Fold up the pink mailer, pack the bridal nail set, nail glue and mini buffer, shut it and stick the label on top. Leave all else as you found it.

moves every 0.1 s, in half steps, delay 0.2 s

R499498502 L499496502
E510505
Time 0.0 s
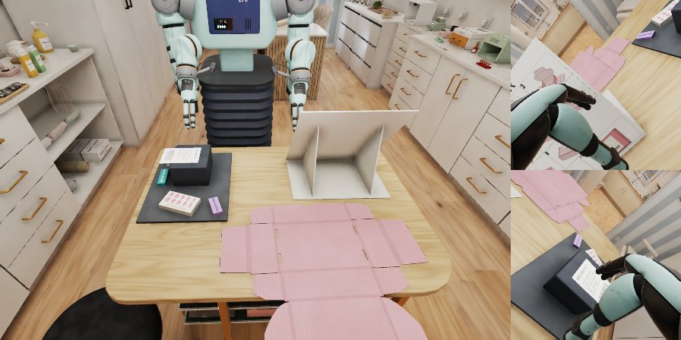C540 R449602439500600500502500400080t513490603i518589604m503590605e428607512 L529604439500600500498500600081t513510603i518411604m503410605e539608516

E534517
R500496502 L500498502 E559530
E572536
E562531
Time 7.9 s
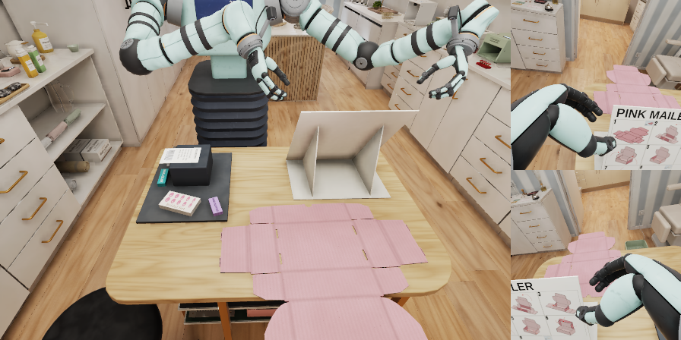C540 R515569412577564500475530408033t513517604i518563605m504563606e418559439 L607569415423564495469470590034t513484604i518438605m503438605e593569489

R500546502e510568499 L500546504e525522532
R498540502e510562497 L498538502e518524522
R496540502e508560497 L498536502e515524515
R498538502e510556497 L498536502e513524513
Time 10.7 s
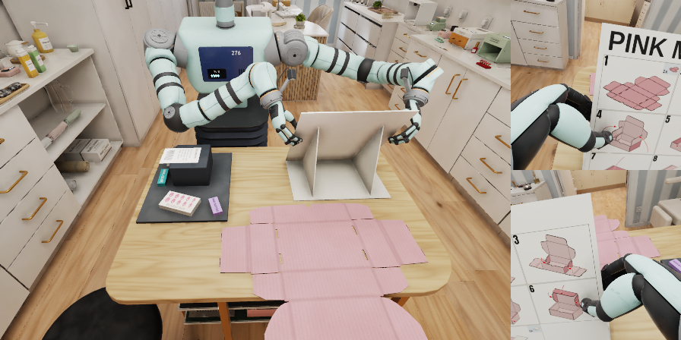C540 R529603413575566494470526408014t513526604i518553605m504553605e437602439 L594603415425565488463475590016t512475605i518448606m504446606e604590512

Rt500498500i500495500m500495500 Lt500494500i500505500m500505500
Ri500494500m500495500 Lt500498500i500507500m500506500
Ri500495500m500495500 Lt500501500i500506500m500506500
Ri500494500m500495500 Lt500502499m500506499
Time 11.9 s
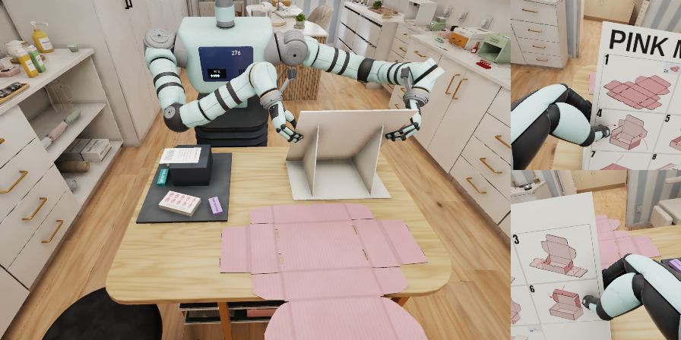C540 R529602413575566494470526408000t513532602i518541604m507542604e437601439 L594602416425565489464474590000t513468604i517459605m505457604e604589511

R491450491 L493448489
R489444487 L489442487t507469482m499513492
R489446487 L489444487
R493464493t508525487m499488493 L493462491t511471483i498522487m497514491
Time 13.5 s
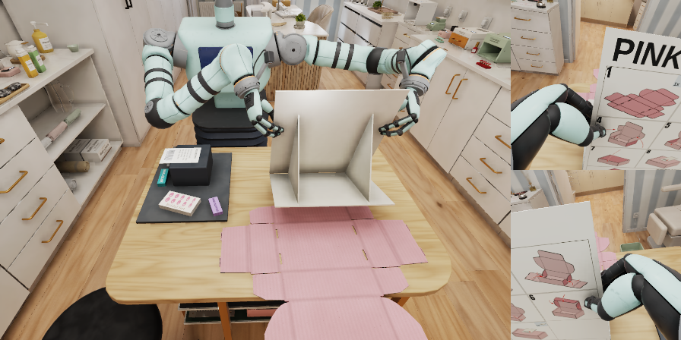C540 R509586391575566494470526408000t510532602i517540604m504543604e423593431 L574586393425566489464474590000t509465603i518458605m504455605e604575490

R424488437 L426488437
R419490442t511526486i499482489 L421488442t514470482m500516489
R416492450 L418490448
R413494460 L414492458
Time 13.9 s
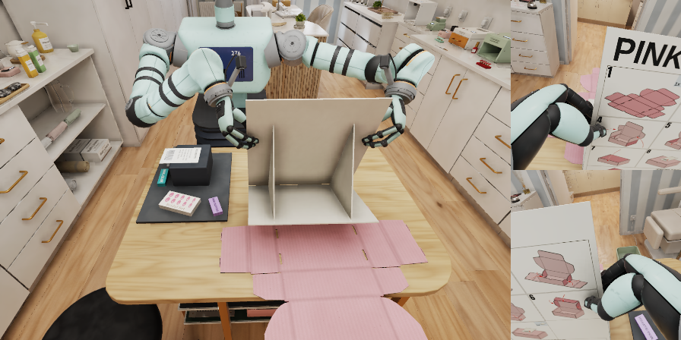C540 R493584376575565494471526408000t510532602i517540604m504543604e411592429 L558584379425566489464474590000t509465603i518458605m505455605e598577473

R409494467 L411492466
R404496475 L406494473t515470482m501515490
R402498479 L402496477
R402498479 L402496479
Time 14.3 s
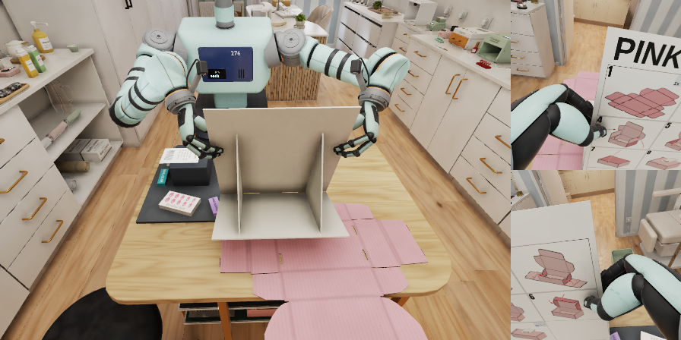C540 R470584367575565494471526408000t511532602i517540604m504543604e399592431 L536584370425566489464475590000t509466603i518458605m503455605e590578461

R402498479 L402496479
R401498481t511526486m501487491 L402498479e441510446
R401498481 L401498481e437510448
R401498481 L401496481t516470482m501516489
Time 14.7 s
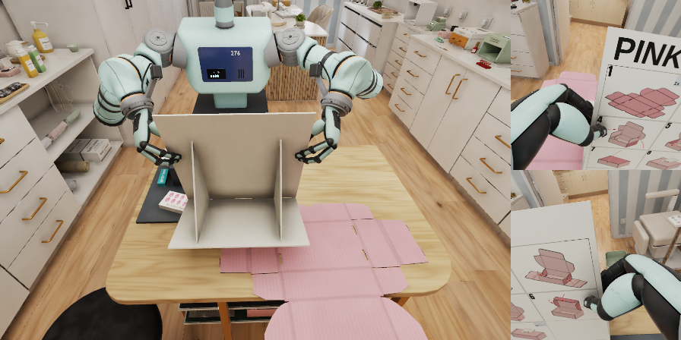C540 R451584363576565494471526408000t511532602i517540604m504543604e386593435 L517584365425566489464475590000t510466603i518458605m504455605e579579449

R402498479 L404496479
R404498479 L404496479
R403498481500502502500 L404498479
R405498481e481494508 L405498481
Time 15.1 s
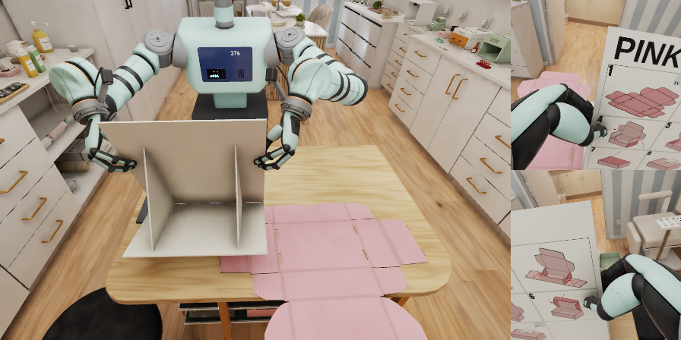C540 R430585358576565494471526408000t511532602i517540604m503543604e377592439 L495584360425566489464475590000t510466603i518458605m504455605e564579439

R409500482 L409498482
R423510485 L423508485
R441516488 L441518488
R466528495 L466528495
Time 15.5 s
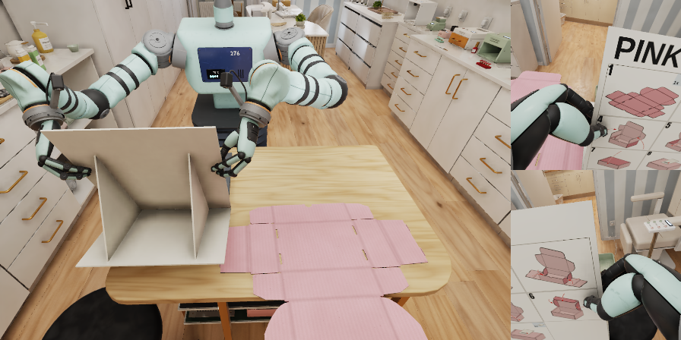C540 R410586353575565494470526408000t511532602i517540604m503543604e372590441 L475586355426566489464475590000t511466603i518458605m504455605e548577433

R488536499 L488536499
R499538494 L499538494
R503530488t512526486i499483490m502486491 L503534486
R502522480 L504522478
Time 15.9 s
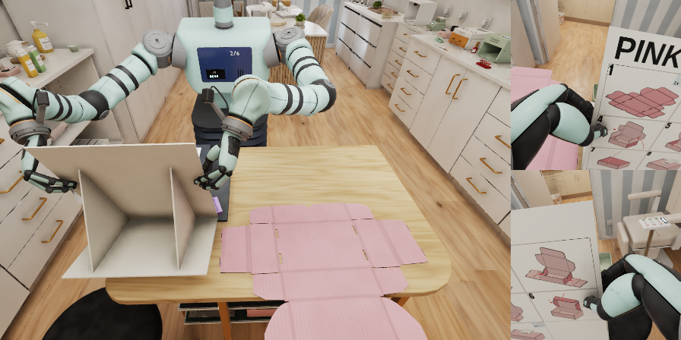C540 R405595351575566494470525408000t511532602i517540604m503543604e372593442 L470594353425566488464475590000t511466603i518458605m504455605e543581432

R503514472 L503514472t516469481m501517488
R503514470 L501512470
R503514472 L501512472
R502514474 L500512474
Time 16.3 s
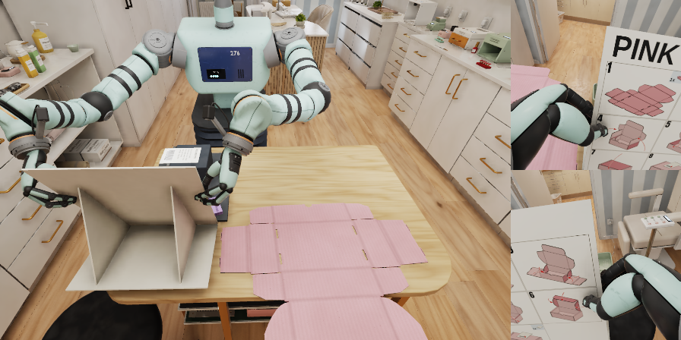C540 R405599344575565494470526408000t513532602i517541604m503542604e377592439 L470599346425565489465474590000t513467604i518458605m504456604e538581432

R502512478t509525487i499481489m502487491 L500510478
R503506488 L499504488m501514490
hold
R502500502
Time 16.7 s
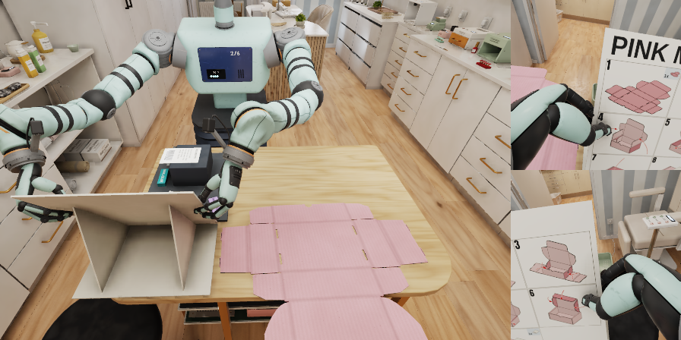C540 R405601340575566494470526408000t514532602i517541604m503542604e381589436 L470601342425565490465474590000t516468604i518458605m504458603e534580431

Lt509467481i498522488m501512491
R504500502t506520491i499484491m501489493 L498500500t508473487i498518491m501510493
Rt502508497i500494497m500496497 Lt503489496i499507497m500504497
Rt500499500i500501500m500501500 L498498502t500501500i500499500m500499500
Rt500499500m500501500 Li500499500
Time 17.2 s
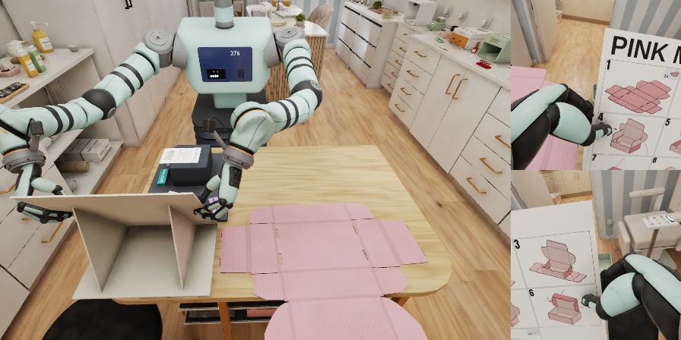C540 R405601340575566494470525408000t515532603i517541604m503542604e381589436 L471601342425565490465474590000t516469604i518458605m503458603e533580431

Rt500498500i500502500m500502500 Lt501501500i500499500m500498500
Rt500499500i500502500m500502500 Lt501501500i500498500m500498500
Rt500496500i500507500m500506500 Lt500504499i500493499m500495500
Rt499489501i500514501m500513501 Lt499510499i500486499m500488501
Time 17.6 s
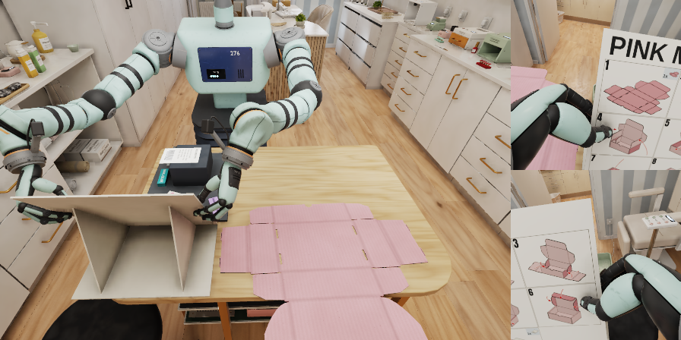C540 R405602340575566494470526408002t515529603i517543604m503544604e381589436 L470602341425565488464475590003t516471605i517456606m503456603e534580431

Rt498486501m500513501 Lt498511500i500486500m500488502
Rt498492501 Lt498506500i500490500
Rt499499501i500504500 Li500496501
Lt498499500m500498500
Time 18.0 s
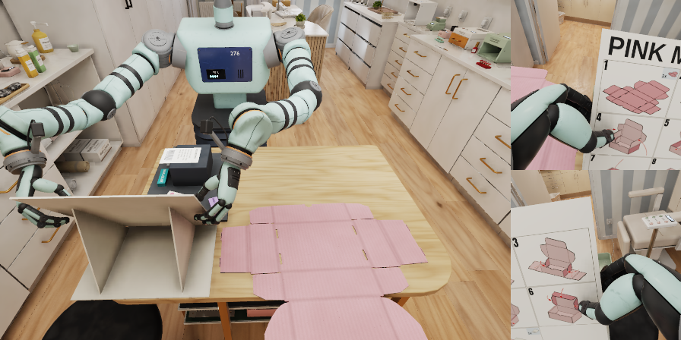C540 R405602340575566493470526408025t513518604i517556605m503556605e380589436 L470602341425566488464475590024t515480604i517443605m503445605e534580431

hold
Li500501500
R500496504t500499500i500502500m500502500 L506496505t500502500i500499499m500497500
R480494502 L526494504
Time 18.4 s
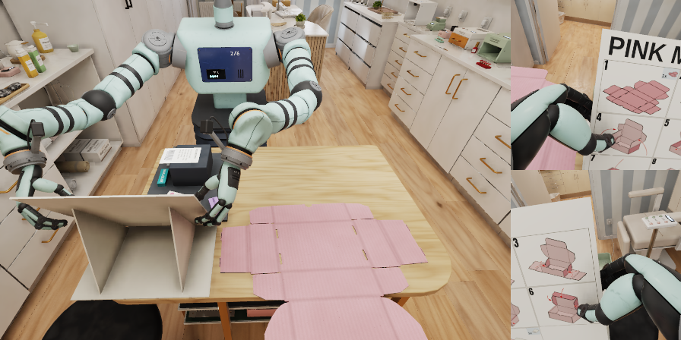C540 R405602340575566493470525408026t513519605i517558605m503558605e380589436 L470602341425566488463475590026t513480604i517441606m503442605e534580431

R455492504 L550494507498500500500i500498500
R454490516499498510500t500494500i500507500m500507500 L561496514491502491500t500507500i500493500m500494500
R461488531498496524500t500488500i500512500m500512500 L562502520482506480500t500512500i500488500m500489500
R469482549496494538500t500485500i500515500m500515500 L558504523471508469500t500514500i500486500m500486500
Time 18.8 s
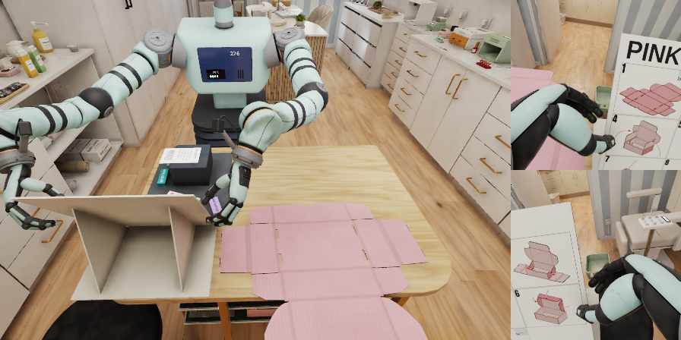C540 R397601340573568494470524408030t513518605i517561605m503561605e378587437 L479601342428567486463479591032t513483604i518439605m503438605e542583432

R480478564495492550500t500499500i501500500m501500500 L554504523463510462500t500501500i500499500m500499500
R498480566495490556500t500499500i500501500m500501500 L549506511460512458500t500502500i500499500m500499500
R517484560497490556500t500496500i500504500m500504500 L545506492460512456500t500505500i500495500m500495500
R540490550497490556500t500489500i500512500m500512500 L542506478460512456500t500511500i500489500m500489500e517500508
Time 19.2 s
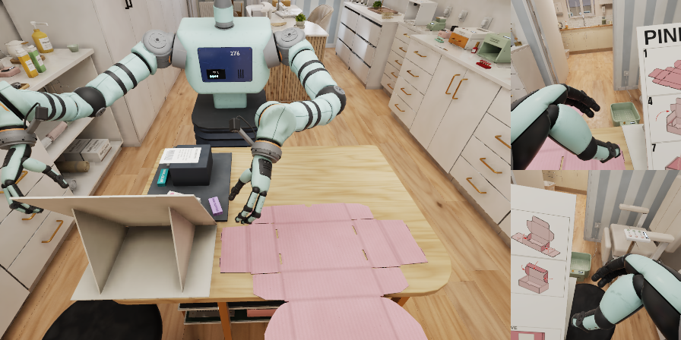C540 R391599353545589494468509406047t513509605i518569606m504569605e368590444 L491603345447579471469514594048t513491604i518430605m503430605e555587437

R558494542497490558500i500510500m500510500 L539506469460512458500
R571496535497490558500 L537504467460512458500
R579498533497490556500e543500470 L537504469458512458500
R583498534497490556500 L539504469458510458500
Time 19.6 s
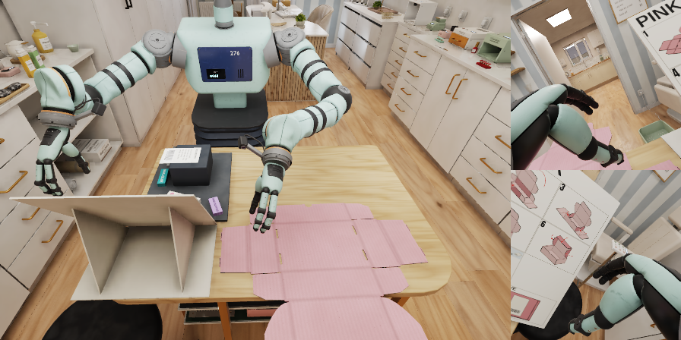C540 R401598362503600492474493404068t513499605i518580606m503580605e368589443 L501605338470581449489550586069t513501604i518420605m503420605e558587438

R577498531497490554500 L537504469460510460500
R550498521497494534500 L524504482474506474500
R519496510499498512500 L508498497491502491500
hold
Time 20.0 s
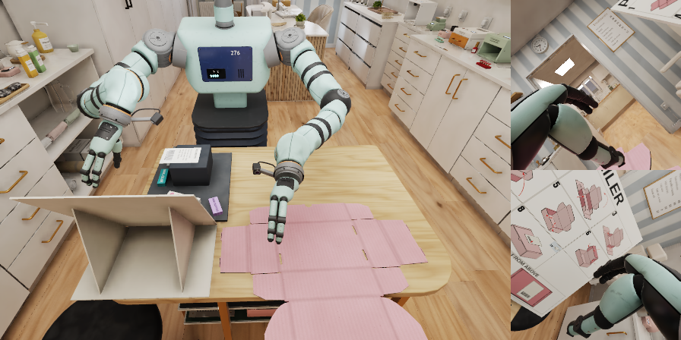C540 R415598367468594488485482403069t513498605i518581606m503580605e378589438 L509606331487570430512571569070t513502604i518420605m503420605e558591440

L498496504
hold
B501505500
B501515500
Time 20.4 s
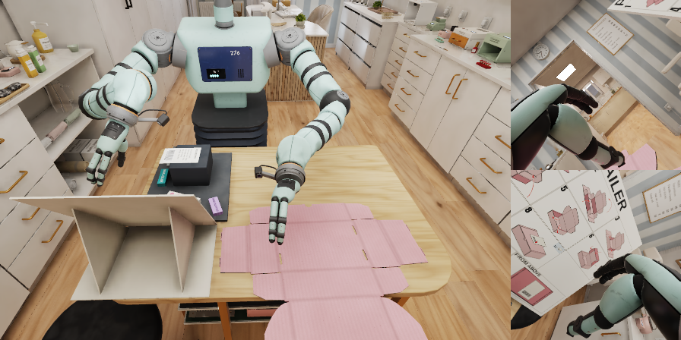C540 R415598368467594488485483403069t513498605i518581606m503580605e378589437 L509606331488570429512572569070t513502604i518420605m503420605e558591440

B501527499
B501538499
B501547500
B502554500
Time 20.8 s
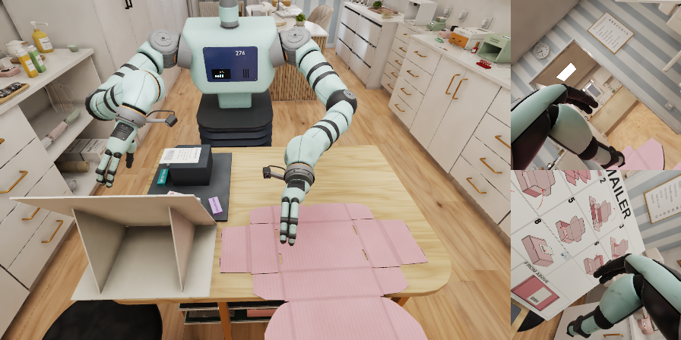C540 R425599367467594489485483403069t513498605i518581606m503580605e390589437 L519606331488570430512572569070t513502604i518420605m503420605e569592440

B503559499
B502562499
B502563499
B502562499
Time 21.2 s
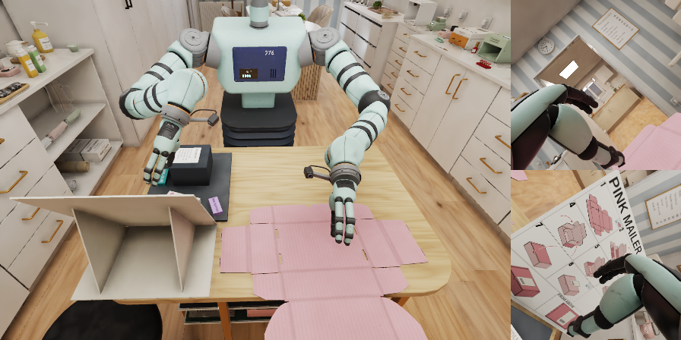C540 R452598368467594489485483403070t513498605i518581606m503580605e415589438 L545606330487570430512572569070t513502604i518420605m503420605e595592440

B502558499
B502552500
B502544500
B501534500
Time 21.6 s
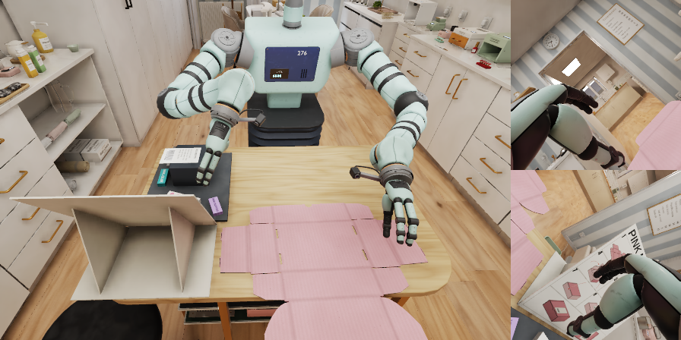C540 R481598368467594489485483403070t513498605i518581606m503580605e440589438 L574606331487570430512572569070t513502604i518420605m503420605e620591439

B501523500
B501512500
hold
hold
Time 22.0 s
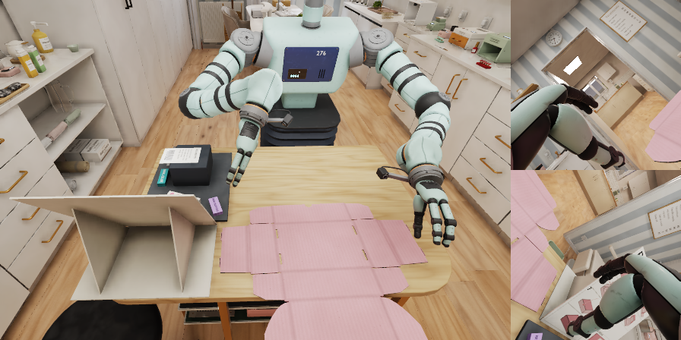C540 R489598368467594489485483403070t513498605i518581606m503580605e451589438 L582606330487570430512572569070t513502604i518420605m503420605e631591439

hold
hold
hold
Li500499500m500501500
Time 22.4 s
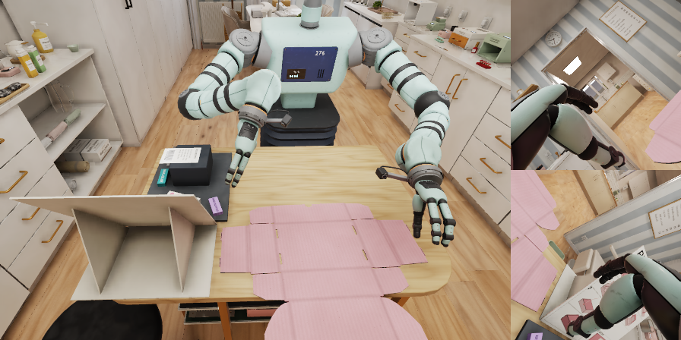C540 R488598368467594489485483403070t513498605i518581606m503580605e451589438 L581606330487570430512572569070t513502604i518420605m503420605e632591439

Lt500502500i499497500m500514497
Lt500505500i497494500m501531485
Lt500507499i496493499m502540466
Lt500506499i496495499m502530462
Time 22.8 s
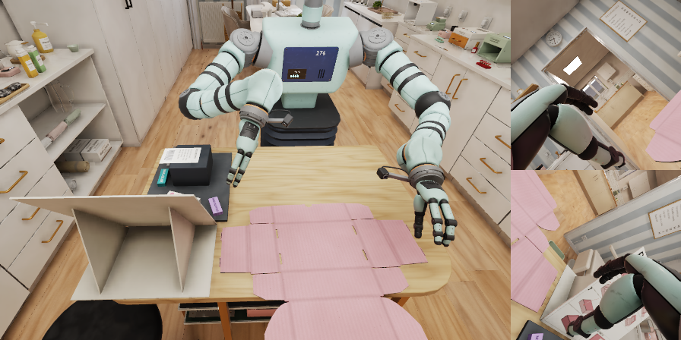C540 R488598368467594489485483403070t513498605i518581606m503580605e451589438 L581606330487570430512572569067t513504604i517416605m503433602e631591439

Lt500504499m501514472
hold
Lm500501495
hold
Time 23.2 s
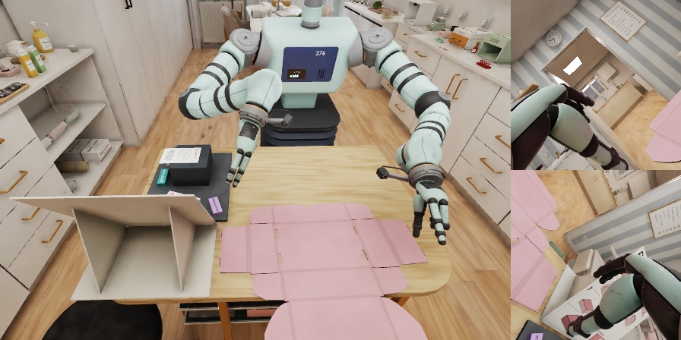C540 R488598368467594489485483403070t513498605i518581606m503580605e451589438 L581606330487570430512572569061t513510603i513412604m505463564e631591439

Rt500499500m500499500
Rt500497500i498503500m500488498
Rt500495499i497506499m500469486
Rt500493499i495507499m501460467
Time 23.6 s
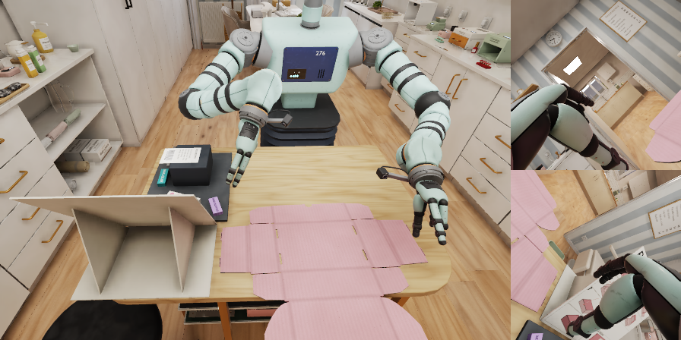C540 R488598368467594489485483403070t513497605i518581606m503578605e451589438 L581606330487570430512572569061t513510603i513411604m505463562e631591439

Rt500494499i496505499m502469463
Ri498503499
Rm501496489
Rm500498494
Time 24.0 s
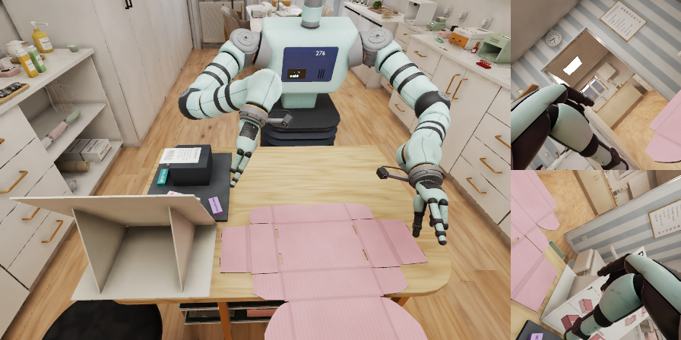C540 R488598368467594489485483403060t512490603i513588604m505538569e451589438 L581606330487570430512572569061t513510603i513411604m505463562e631591439

Rm500499496 Li500502501
R503520490t500504501i500495501m500500497 L502518498t500496501i500508500
R507558468 L507552491500502500500i500506501
R510582459t500507501i500496501 L509572487t500496501
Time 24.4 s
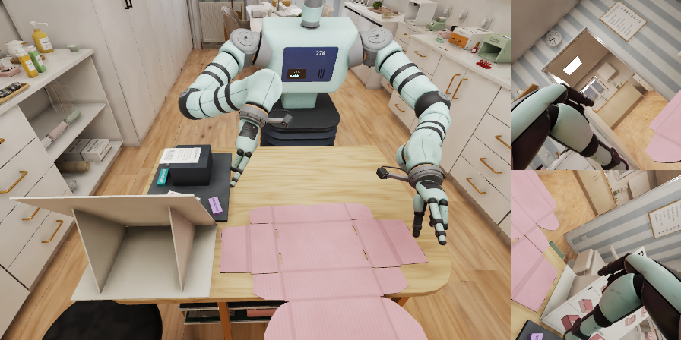C540 R488600367467594489485483403059t513490603i513588604m505536563e452590438 L582608330487570430512572569059t513510603i513414605m505463562e631593439

R509590463i500496500 L509578487t500494500i500501500
R506592474498498500500t500510502i500489502m500500499 L505556494500500500500t500492502i500508501
R503594490t500501499i500497499m500500499 L502522502t500497500i500502499
R500582500t500506501i500494501e503524510 L499512506t500496500i500504500
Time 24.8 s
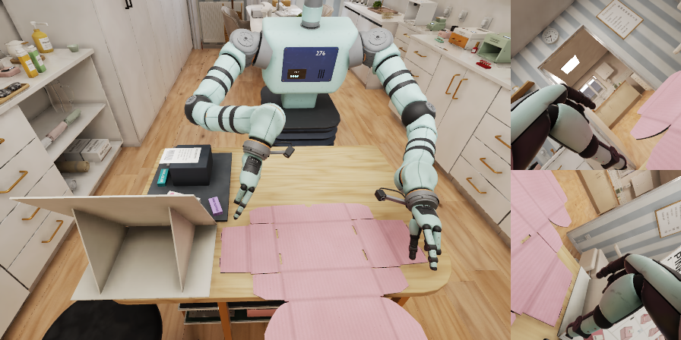C540 R490621358467594489485484403048t513498605i513581605m505537563e456596438 L583624327486570430513571569049t513503605i513420605m505463562e623601441

R500562504t500512501i500488501m500500498 L500526504t500489501i500509501m500500498
R500540504t500501500i500499500m500500501 L500532502t500501499i500498500m501500500
R502528502t500495498i500506498m500500501 L502526504i500495499m500500501
R504514498 L497514508500502500500m500500501
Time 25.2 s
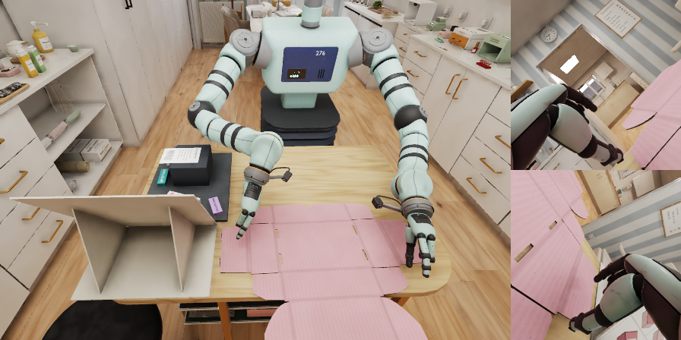C540 R490636358467594489485483403034t513507606i513571607m505537561e456601440 L583630327486570430513571569038t513496606i513427606m505463561e619605442

R510502495500504500500 L489500513502504500500
R518498496t500497499 L499496512t499502499
R528498498t499498500 L519496508t500503499
R536496505 L534496507502502498500t499502499
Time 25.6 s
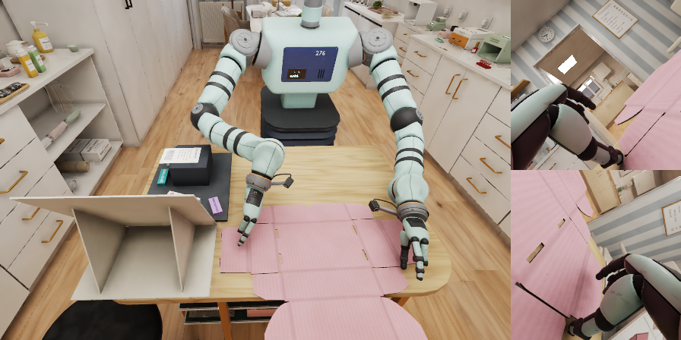C540 R493638357467594489483483403048t512498603i513581604m505537562e459601439 L583633328485571431514571569046t513500604i513419604m505463562e619606442

R543496512498498500500t501499500 L541496510t500503499
R540496526498490500500t502500500 L534494521504508498500
R530496545500480500500e479506512 L517496538510516499500
R519498564500470500500t503500500 L503498554514524495500
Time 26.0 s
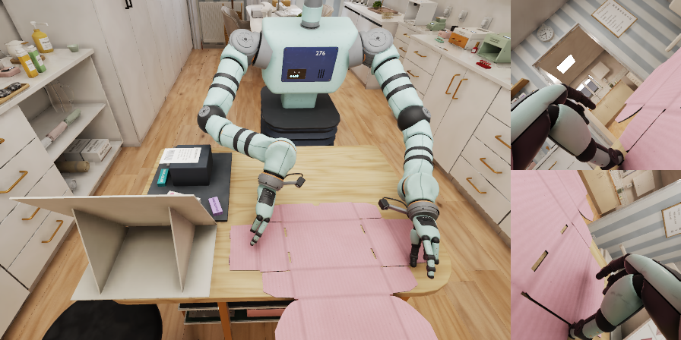C540 R501638359467594488487482402049t511497604i513581604m505537562e463603439 L590633330484572433517569570048t513502603i513419604m505463562e628604444

R513498577500462500500t502500500 L492498570519530494500
R510498587500458500500 L487502579523532492500
R510498589502458500500 L489504579523532490500t501501500
R510500589502458500500e437488537 L489506579523534490500
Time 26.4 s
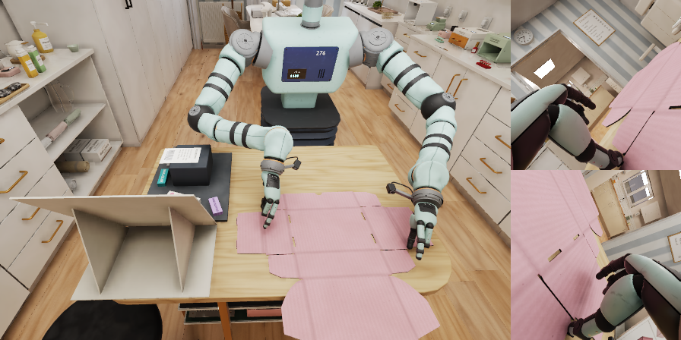C540 R505638375471593478514482403048t513498604i513581604m505537562e450605447 L589633345476581447535559573047t512501603i513419604m505463562e644590446

R510500591502458500500 L489506581521534488500t502503500
R508500591502458500500 L489506583521534486500
R508498591502458498500 L487506583519534486500t502505500
R508498587502462498500 L487504577517530487500
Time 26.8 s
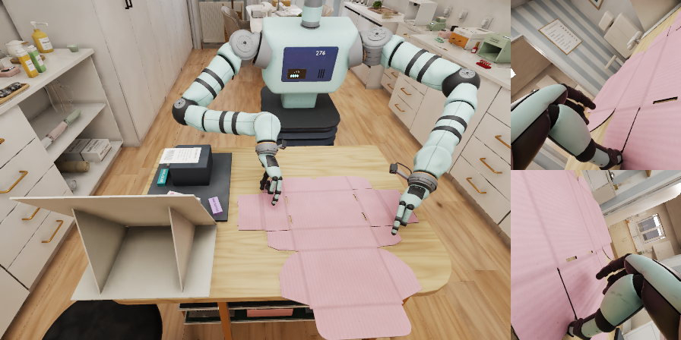C540 R508638394479593471544482412048t512498604i513581604m505537562e437603456 L586635363473590466558543569047t512500604i513419604m505463562e651573446

R505500577502466500500t502500499 L488504569515526487500
R505500559502474500500 L491504553511522489500t503504500
R503500540502482500500 L495502536509516493500
R500484524500490500500e486476503 L498486520
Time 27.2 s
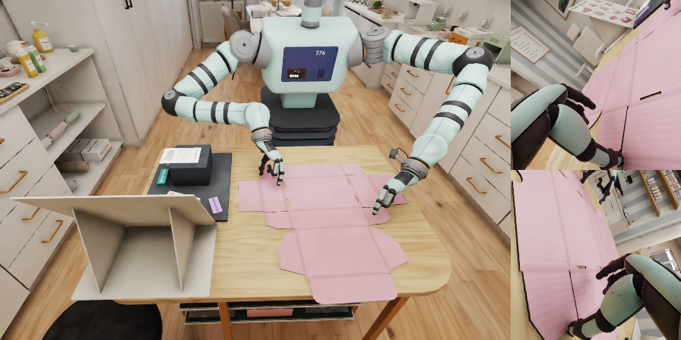C540 R509638411487594467565483426048t513498603i513581604m505537562e428599463 L584636378477595480574530560048t512502604i513419604m505463562e651560446

R497458512500496500500 L501460506
R497444508t500500501 L481458506502512496500t500500499
R499444506t499500501 L448476518505530488500t499498500e446458469
R500460502 L430488522506540482500e425462459
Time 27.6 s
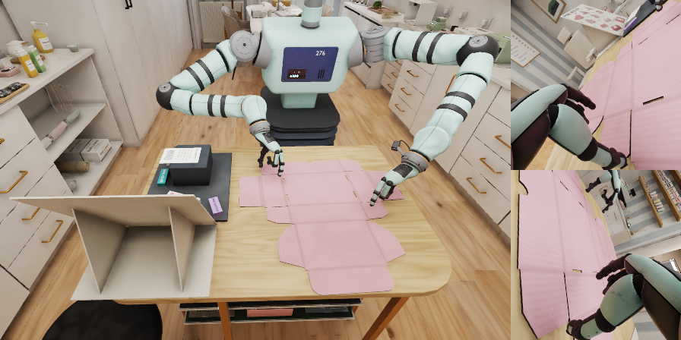C540 R509629414489594467568483429048t514498603i513581604m505537562e426593463 L581631381479597485581526553050t514504604i513419604m505463562e648552445

L426492522506542478500e415468459
Rt499500500 L426492524508542479500t499499500e409468464
R500498502 L426494526508542481500
L431496528506538482500
